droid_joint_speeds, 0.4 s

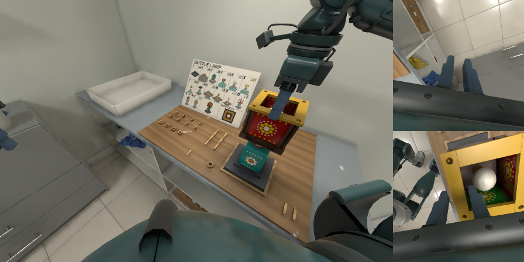R joints 130 65 -97 120 -60 105 17, 332 -263 329, 1 1 -100, 66 -75 0, 35. L joints 115 73 -90 109 -75 109 -133, 380 359 293, 0 0 -100, -15 99 0, 16. Torso joints 355. Base. Head -12 43. Camera 110 -17 508, 72 -15 -68, -21 -98 0

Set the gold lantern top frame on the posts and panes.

[0.06, -0.01, 0.09, -0.32, 0.02, 0.25, -0.22, 0.68, 0.00, 0.00, 0.00, 0.00, 0.00, 0.00, 0.00, 0.85, 0.000, 0.000, 0.000, 0.000, 0.00, 0.00]
